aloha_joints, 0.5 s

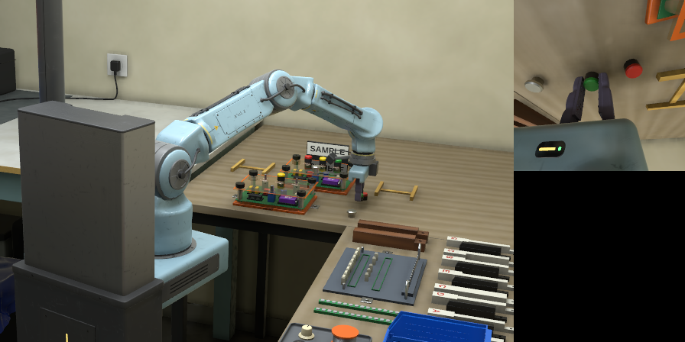R joints 4 70 -28 52 9 75 26, 726 -181 32, 0 0 -100, 97 24 0, 21. Torso joints 578. Base. Camera -1336 -1071 775, 82 49 -30, 52 -85 4
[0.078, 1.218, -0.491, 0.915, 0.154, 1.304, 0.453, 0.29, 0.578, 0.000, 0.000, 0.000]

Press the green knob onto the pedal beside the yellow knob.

[-0.104, 1.016, -0.507, 1.227, 0.178, 1.197, 0.535, 0.00, 0.578, 0.000, 0.000, 0.000]
